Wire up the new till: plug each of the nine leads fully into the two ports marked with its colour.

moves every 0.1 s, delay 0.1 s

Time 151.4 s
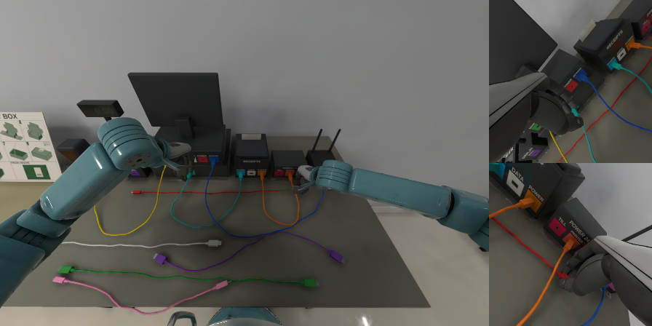C545 R554625340503600500499500600008t515534624i521557626m504557625e614566276 L457593330496600501486500401020t515470625i521436625m504435625e399580277 E500546

R502490499t502519493 L500503501
R510484495500498500500 L500505501
R521481490500496500500e521481484 L500507501500499500500
R536485483500493500500 L500508502
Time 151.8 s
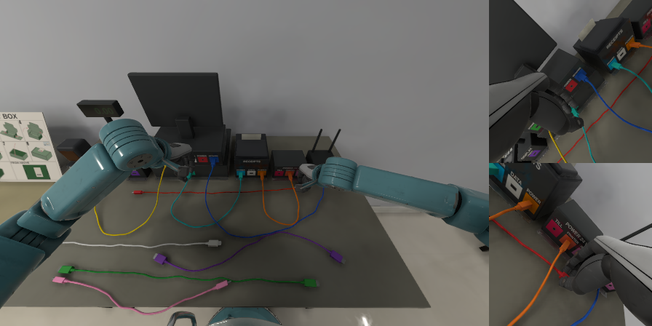C545 R555622338504600500498500600006t516536624i521557626m504557625e616564275 L457594330496600501486500401021t515471625i521436625m504435625e399580276 E500546

R546491477500491500500 L500510502
R550495475500490500500 L500510502
R550496475500490500500 L500510502
R549497475499491500500 L500510503
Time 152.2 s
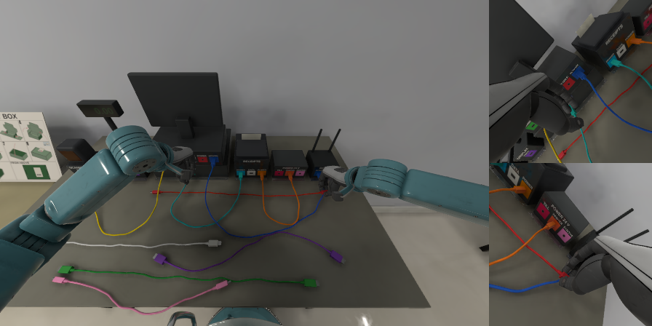C545 R573617330504600501486500599006t516536624i521557626m504557625e629554258 L457597331496600501487500401021t515471625i521436625m504435625e398582275 E500546

R550497474499491500500 L500510503
R550497474500490500500 L500510502
R549498475500490500500 L500509502
R541498480500492500500 L500508502
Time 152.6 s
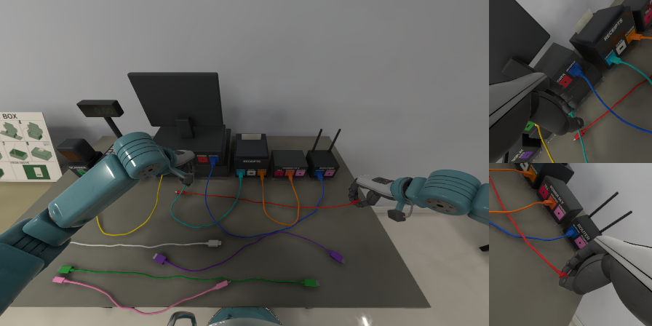C545 R594615319504600501472500596006t516536624i521557626m504557625e636543237 L457602332496600501487500401021t515471625i521436625m504435625e398583273 E500546

R531498486500494500500 L500506502
R516499493 L500504501
R505499498
R500500500
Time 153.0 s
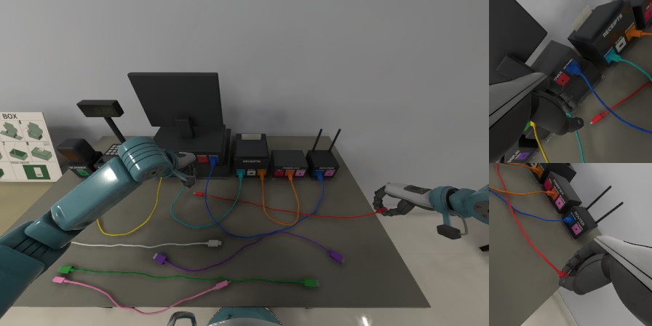C545 R608614312503600502464500593006t516536624i521557626m504557625e637537228 L457604333496600501487500401021t515471625i521436625m504435625e398584272 E500546

hold
hold
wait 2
R499501499
hold
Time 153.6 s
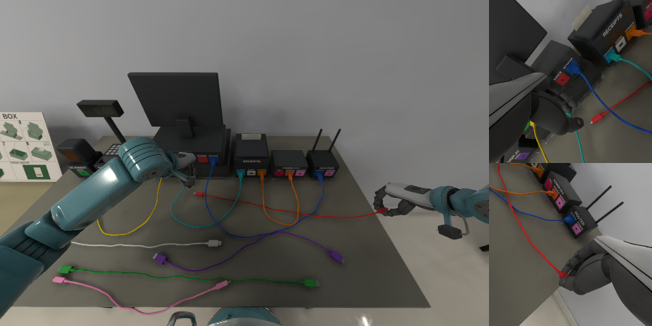C545 R608614312503600501463500593006t516536624i521557626m504557625e637537228 L457604333496600501487500401021t515471625i521436625m504435625e398584272 E500546

L500500499
hold
hold
L503511501499501501500t500497500i500502500m500501500
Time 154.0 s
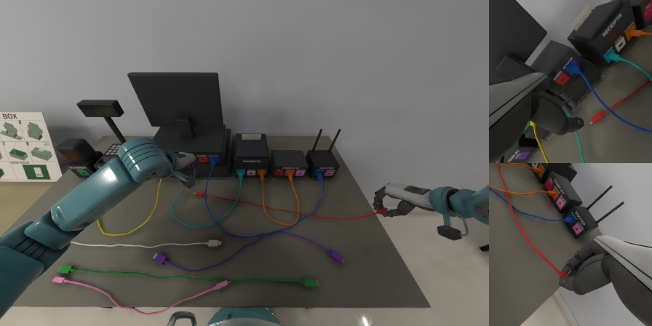C545 R607615312503600501463500593006t516536624i521557626m504557625e637537228 L457604332496600501487500401021t515471625i521436625m504435625e398584272 E500546

L505523502499502501500t500493498i500504499m500502499
L506532503500503500500t500497500i500502500m500501500
L506535503500504500500t500501500m500501500
L504532502
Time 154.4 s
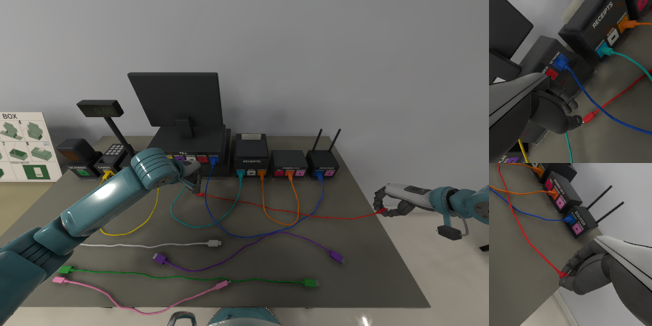C545 R607615312503600501463500593006t516536624i521557626m504557625e637537228 L459614333495600500483499401015t515467624i521438625m504437625e399587270 E500546

L501526501i500499500
L500519500
L500512500
L500506500
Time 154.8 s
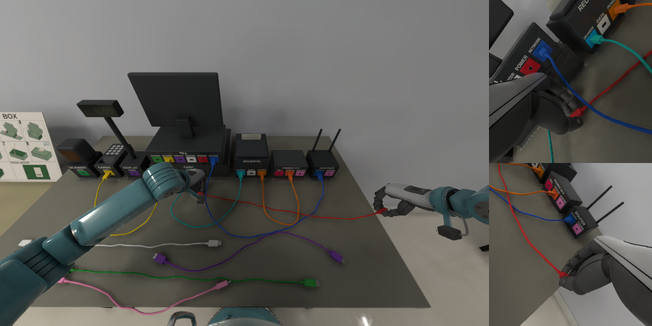C545 R607615312503600501463500593006t516536624i521557626m504557625e637537228 L460625334495600500482499402017t515469624i521437625m504437625e400590267 E500546

hold
hold
R500499500 Lt500495500i500504500m500504500
L500500500
Lt500495500i500505500m500505500
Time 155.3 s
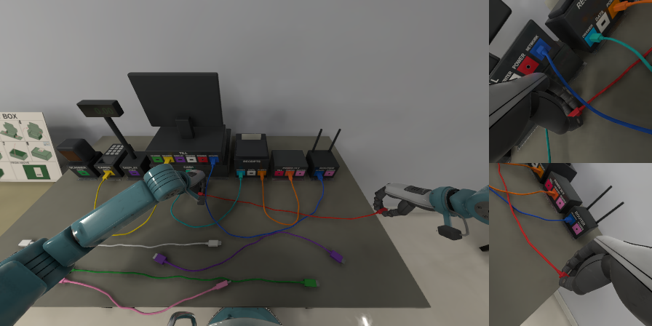C545 R607615312503600501463500593006t516536624i521557626m504557625e637537228 L460625334495600500482499402013t515467624i521439625m504439625e400591266 E500546

Lt500496500i500505500m500505500
Lt500500499i500501500m501500500
Lt500493498i500504498m500501499
Lt501486495i499508497m500503498
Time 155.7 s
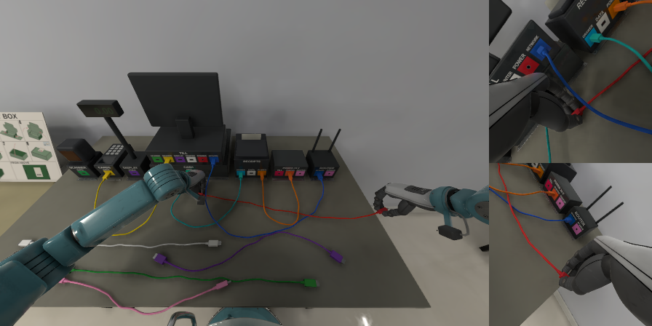C545 R607614312503600501463500593006t516536624i521557626m504557625e637537227 L460625334495600500482499402009t515466624i521441626m504442626e400591266 E500546

R500499500 L500499500t502481493i499511495m500506497
R500495500 L500495500t502483494i499510496
R499489500 L500488500500501500500i499511496
R497480500500498500500 L501477498500503500500
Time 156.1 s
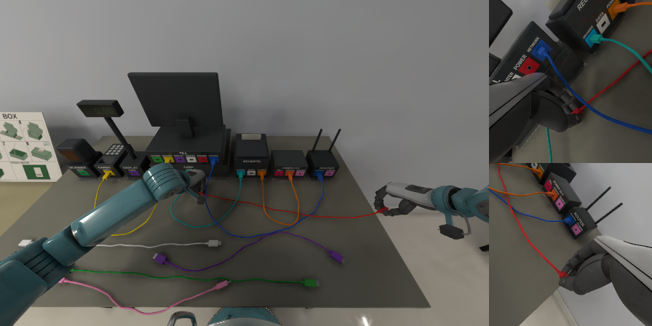C545 R607613312503600501463500593006t516536624i521557626m504557625e637537227 L460624334495600500482499402006t515463624i521442625m504442625e400590267 E500546

R493472501500495500500 L503468496500505500500i500511496e495487510
R484473503500490500500 L507465491500511500500
R475478505500485500500 L510467487500516500500
R470483505499483500500 L511472486499519500500
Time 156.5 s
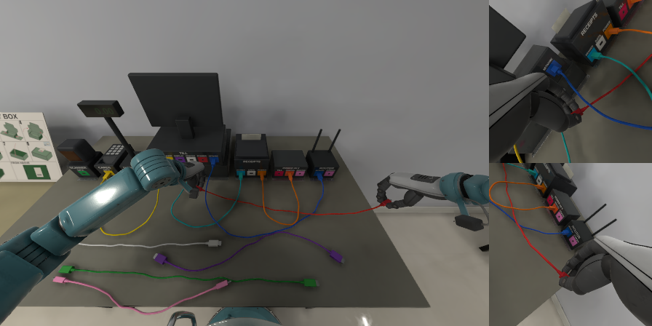C545 R603603313503600502454500589006t516536624i521557626m504557625e637535226 L462611331495600501470499405006t515463624i521442625m504442625e398586270 E500546

R470487505499483500500 L511475486499519499500
R469490506500483500500 L510479488500519499500
R468493507500483500500 L508483492500519500500
R466497508500483500500 L505486496500519500500
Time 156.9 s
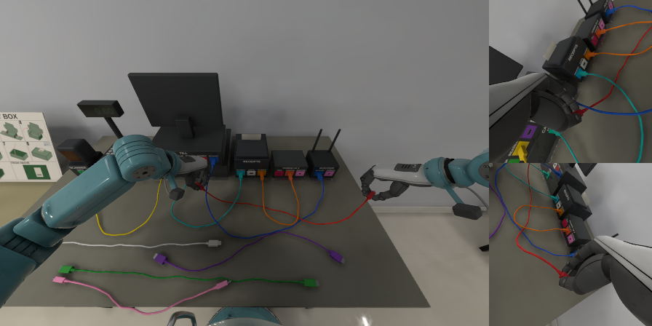C545 R590597315503600502433500574006t516536624i521557626m504557625e637539233 L467601326496600502445500417006t515463624i522443625m504442625e396581273 E500546

R464500509500483501500 L503489500499519500500
R462503511500483501500e493512535 L501493503499519499500
R460507512500483500500e490513538 L500495506500518499500
R458510514500483500500 L498498509500518500500
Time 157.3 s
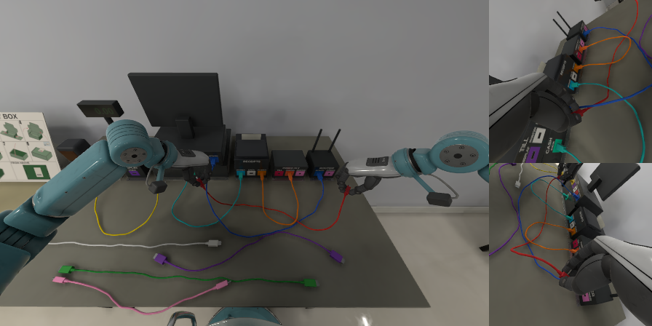C545 R574598320502600503416500555006t516536624i521557626m504557625e635544246 L468597326497600502424499435006t515463624i522443625m504442625e394577275 E500546

R456513514500483500500 L497500511500519500500
R456514514500483500500 L497502513500519500500
R456514515500483500500 L496503514500519499500
R458516516500483501500 L495503515500519500500
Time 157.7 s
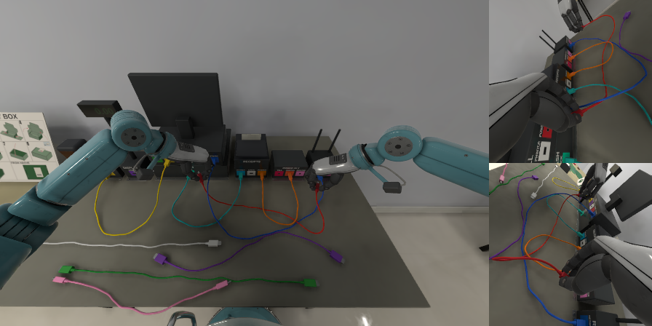C545 R555603326502600503405501532006t516536624i521557626m504557625e627551264 L467597331498600503409499459006t515463624i522443625m504442625e395575277 E500546

R460519519501483501500e468514538 L494504516500519500500
R465524523501484500500 L495504517500519500500
R471526527501486500500 L495505518500518500500
R480523526500490500500 L496505518501515500500
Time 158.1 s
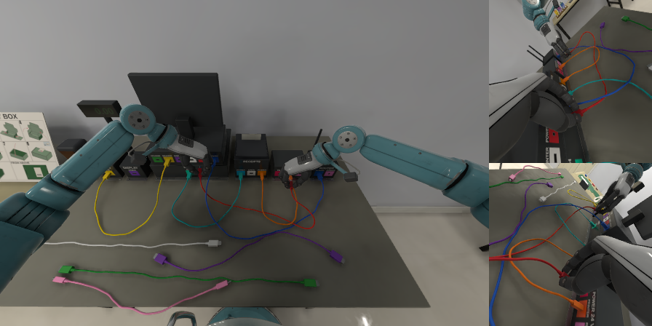C545 R539612334501600504400500508006t515536624i521557626m504557625e614558281 L465599338499600503401500486006t515463624i522443625m504442625e399573282 E500546

R489517524500494500500 L496505518501512500500
R496511520 L498505517
R499507515 L500505515500502501500
R500503508 L500504509
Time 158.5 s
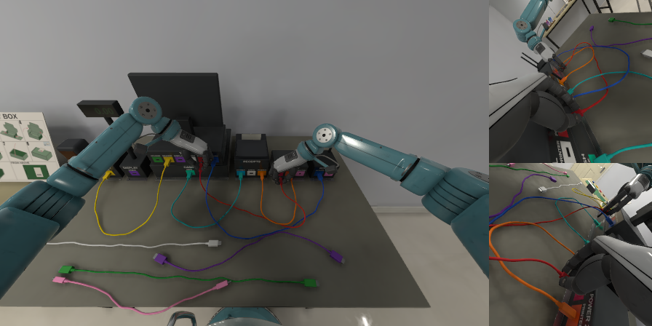C545 R535619344500600503400500500006t515536624i521557626m504557625e601563289 L463601345500600503400500500006t515463624i522443625m504442625e405571287 E500546

hold
R500500500
hold
hold
